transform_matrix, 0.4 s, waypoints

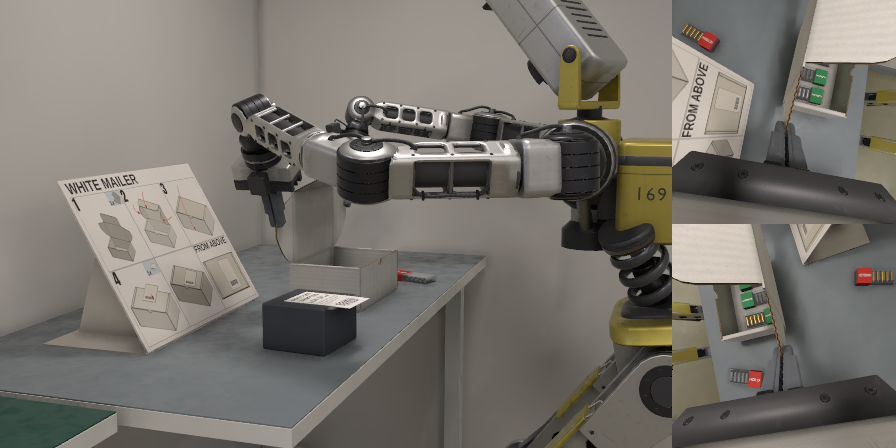R 562 -207 934, 1 44 -90, 100 -4 0, 2. L 569 122 935, 0 -44 -90, -100 0 0, 2. Base. Camera -100 1567 1143, 36 -92 -14, -93 -36 -1
right matrix: 0.034 0.999 0.014 0.562 0.897 -0.037 0.440 -0.207 0.441 -0.002 -0.898 0.934; gripper: 0.002
left matrix: -0.004 -1.000 0.001 0.569 -0.900 0.003 -0.435 0.122 0.435 -0.003 -0.900 0.935; gripper: 0.002
base: 0.000 0.000 0.000

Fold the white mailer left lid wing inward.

right matrix: 0.370 0.911 0.181 0.537 0.818 -0.412 0.401 -0.200 0.440 0.000 -0.898 0.934; gripper: 0.000
left matrix: 0.340 -0.927 0.161 0.545 -0.834 -0.376 -0.405 0.117 0.436 0.003 -0.900 0.935; gripper: 0.000
